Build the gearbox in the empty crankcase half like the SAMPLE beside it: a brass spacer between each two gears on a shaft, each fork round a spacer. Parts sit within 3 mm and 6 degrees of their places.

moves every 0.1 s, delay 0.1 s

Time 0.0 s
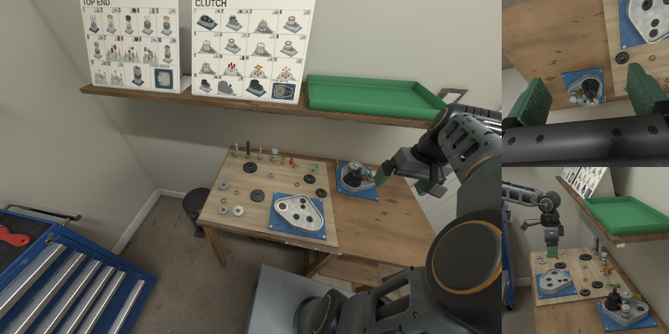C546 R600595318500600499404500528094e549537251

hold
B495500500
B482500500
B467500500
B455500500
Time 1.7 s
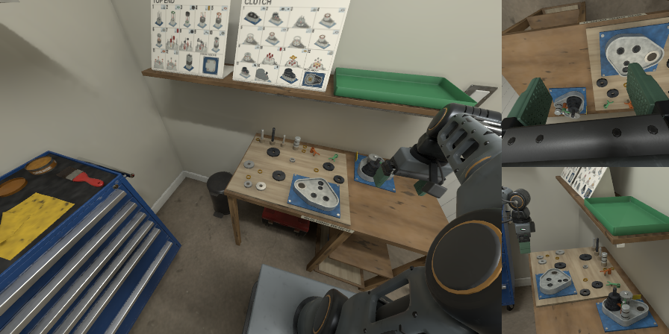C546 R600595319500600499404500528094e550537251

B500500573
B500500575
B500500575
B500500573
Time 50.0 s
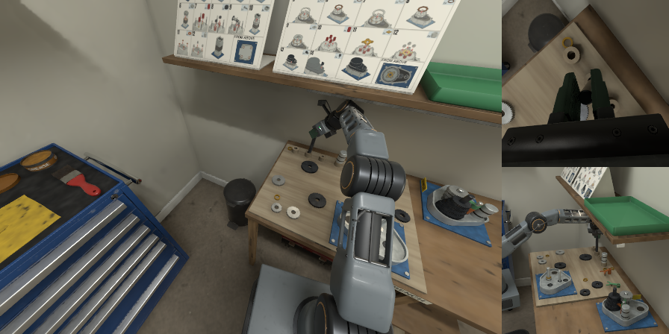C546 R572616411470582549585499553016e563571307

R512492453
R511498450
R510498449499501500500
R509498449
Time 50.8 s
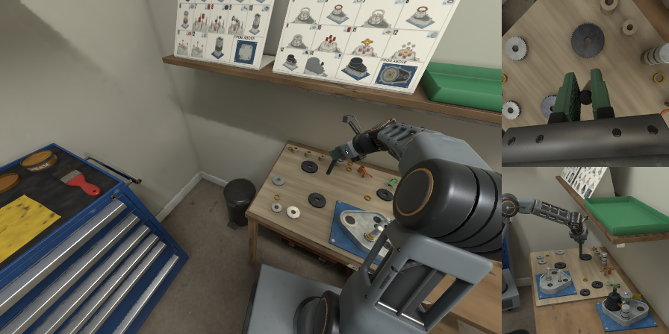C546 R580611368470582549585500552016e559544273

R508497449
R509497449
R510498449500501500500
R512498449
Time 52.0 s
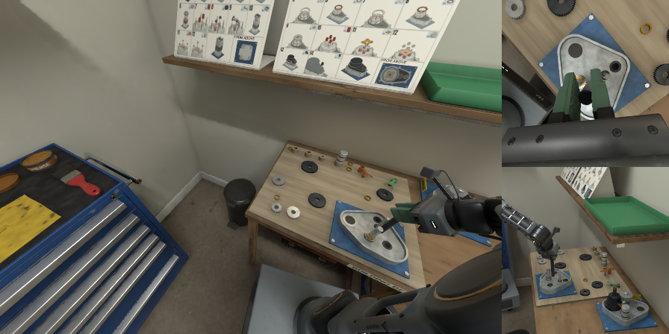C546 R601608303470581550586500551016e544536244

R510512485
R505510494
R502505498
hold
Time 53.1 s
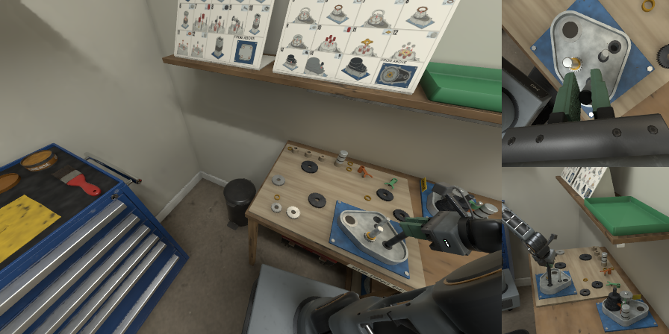C546 R605613297471582550586500551016e547537245

R500504499
R500505500
R500505500
R500505500
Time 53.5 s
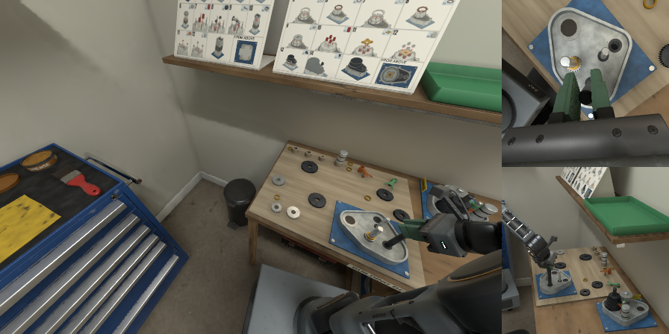C546 R605616297471582550586500551016e548537246

R500505500
R500505500
R500505500
R500505500
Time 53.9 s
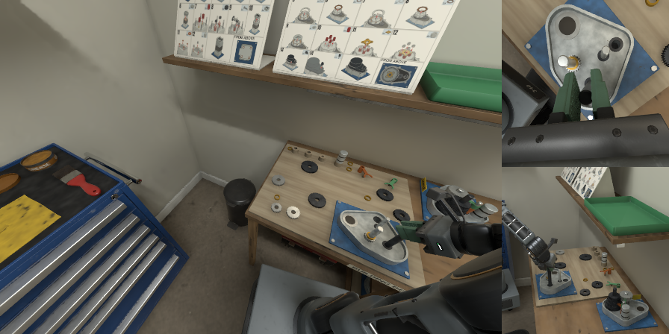C546 R605618297471582550586500551016e549537246

R500505500
hold
hold
R500500500
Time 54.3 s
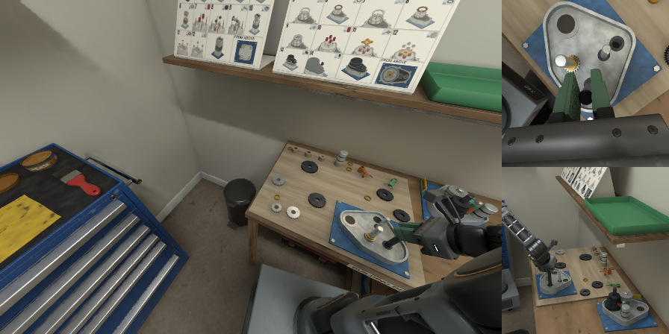C546 R605620297471582550586500551016e551537247

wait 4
R499500500500500500540
R499500500500500500540
R500499500500500500540
R500497500500500500540
R498490503500500500540
R495484510501499500540
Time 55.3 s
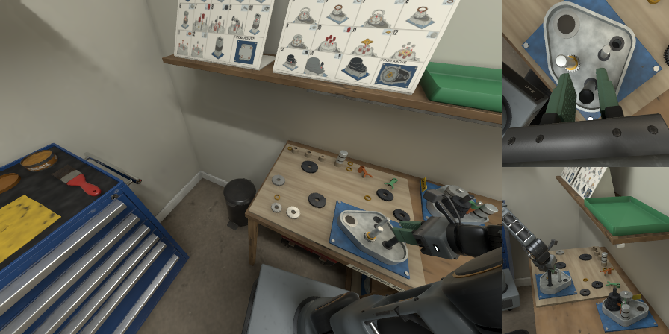C546 R605620297471582550586500551032e550537246

R489488526502499501540
R484497540502500502540
R481504546502500501534
R480507547502500501500
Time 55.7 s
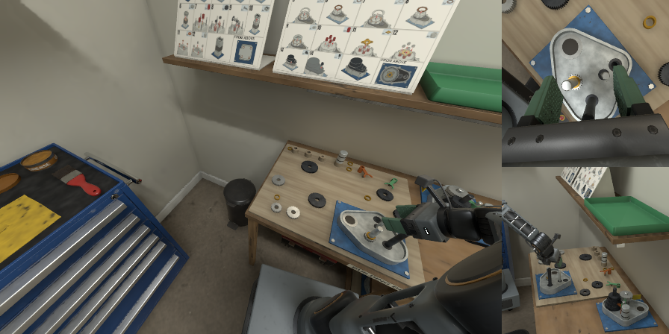C546 R601615308470581551586500551068e549537247

R481509546502500502500
R482511546503499502500
R481512546503499501500
R481512546503500501500
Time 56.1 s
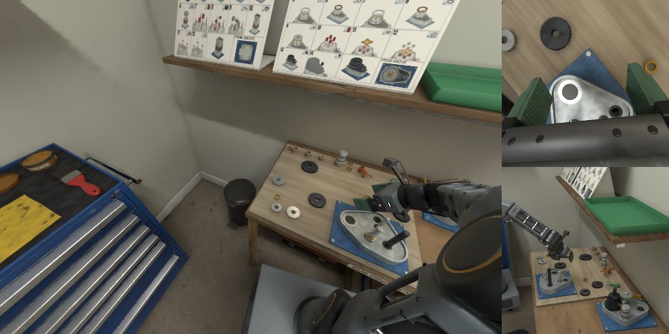C546 R592619328467579553585500552093e554537253

R481512546503500501500
R481512546502500502500
R481511546502500502500
R481512546503500501500
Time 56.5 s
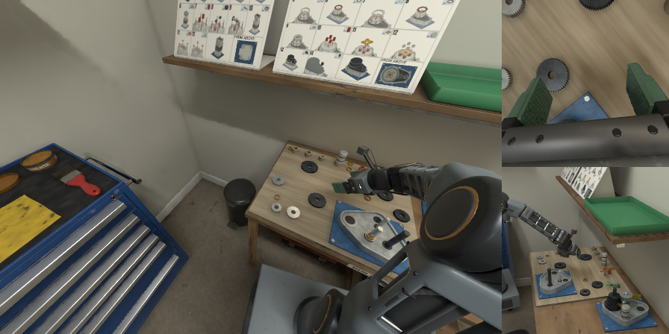C546 R584625349466576555585500553093e558540264

R481512546503500501500
R481512546503500502500
R482512546
R482512546502500501500
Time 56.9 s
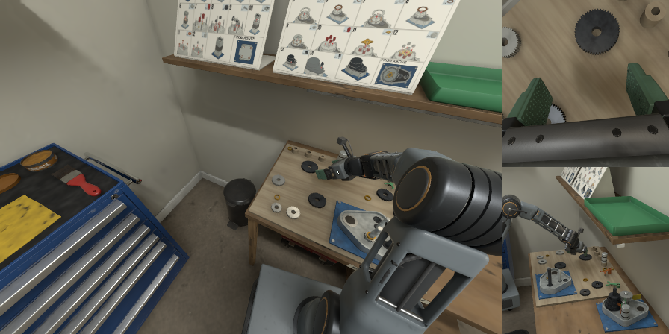C546 R576630369464574557585500553093e561546277

R483511541503499501500
R486509535
R491506525502500501500
R494505517
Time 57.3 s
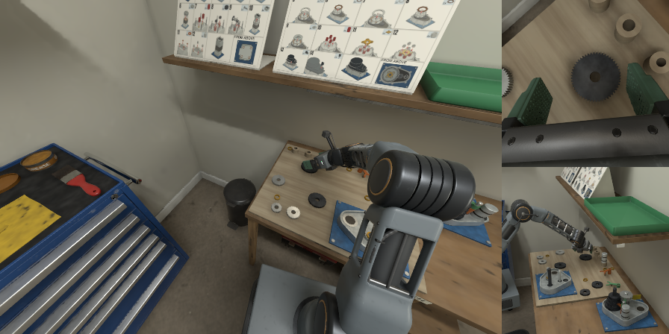C546 R568635387462572559584500554093e561554290

R497502508
hold
hold
hold
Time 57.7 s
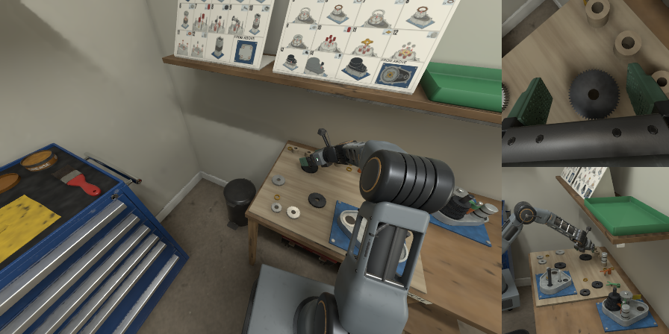C546 R567636392462571559584500554093e561556293

hold
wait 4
R503511500
R505521500
R504522500
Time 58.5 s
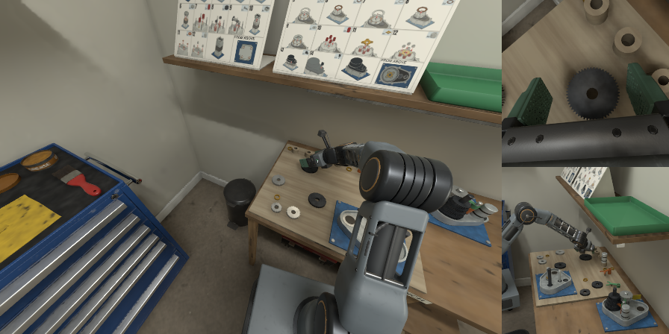C546 R568639392462571559584500554093e562557294

R502516500
R500509500
R500503500
hold
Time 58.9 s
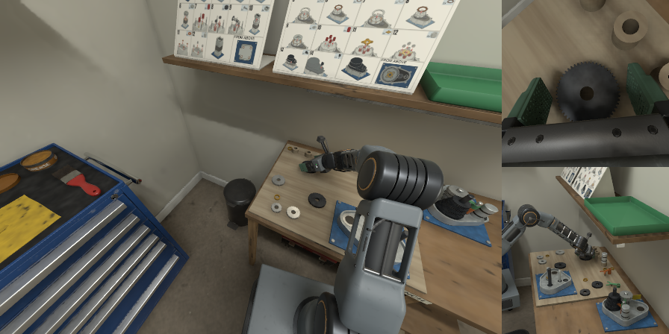C546 R568645392462571560584500554093e563560297

hold
R500500500500500500460
R500500500500500500460
R500500500500500500460
hold
R500499500500500500460
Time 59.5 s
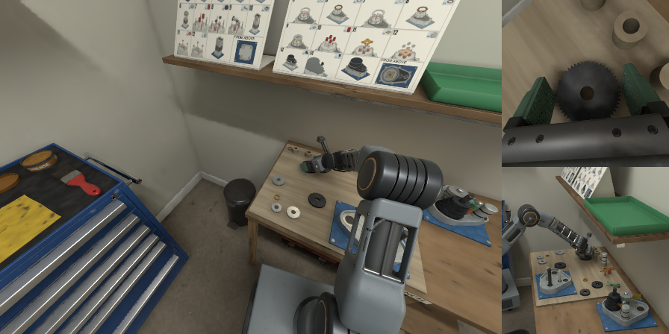C546 R568645391462571560584500554079e563560297

R500499500500500500460
R500498499500500500490
R502488496500500500490
R504477489500500500490
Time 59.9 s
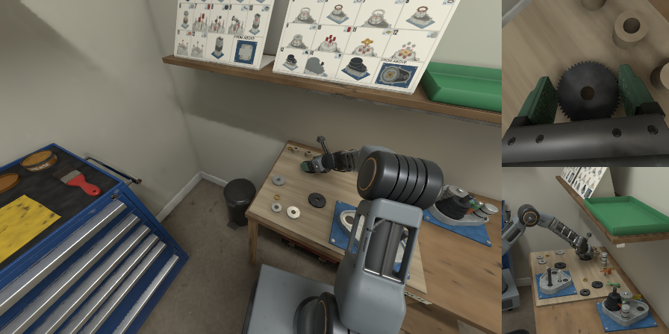C546 R568645391462571559584500554075e563560296

R510474475
R516477461
R519478455500501500500
R518478454
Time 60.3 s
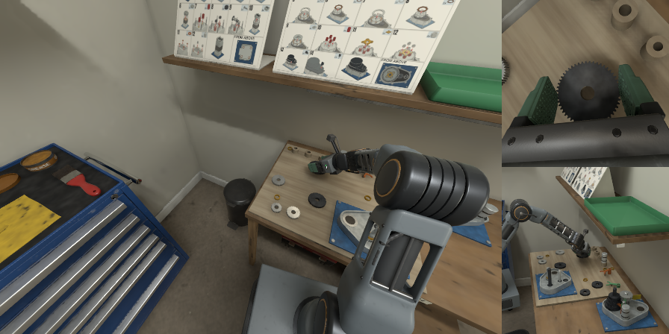C546 R573634378462571560585500553075e563552287

R518479455
R518480455
R518479455
R518479456
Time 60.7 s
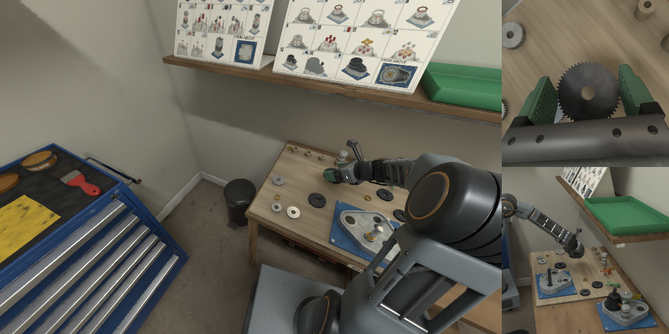C546 R581625358463571560585500553075e561543271

R519479455500501500500
R518478454
R518478455
R519479455
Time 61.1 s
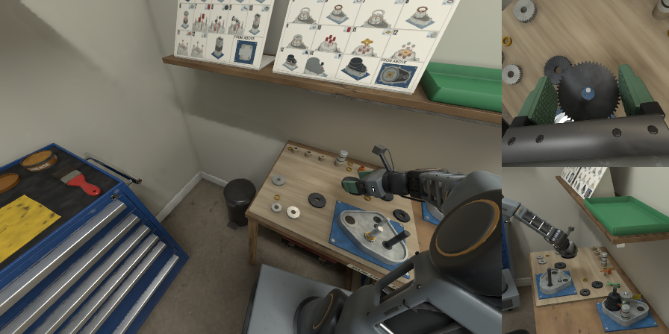C546 R589615338463570561585500552075e556538257

R519481454
R518484454
R519491453499501500500
R520497452
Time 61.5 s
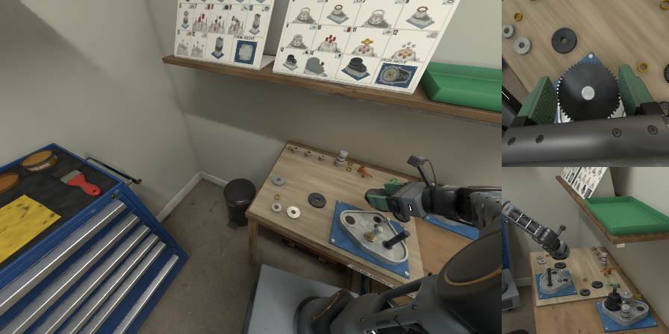C546 R597608318463570561586500552075e550537248

R518503456
R516507463
R511507473
R508506482
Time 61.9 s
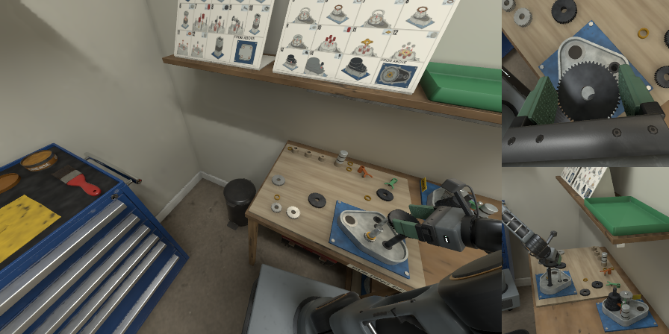C546 R604609300464571561586500551075e549537246

R504503492
hold
hold
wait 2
R500501499
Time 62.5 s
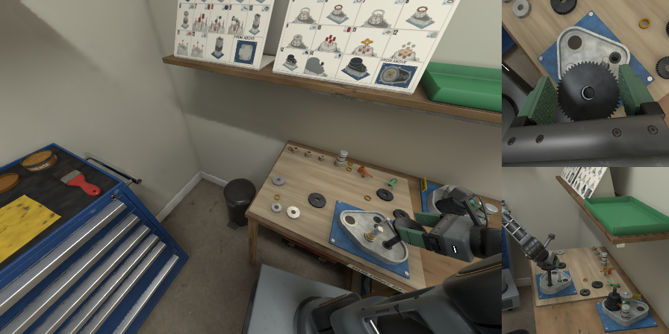C546 R605611297464571561586500551075e550537246

R500504499
R500507499
R500509500
R501515500
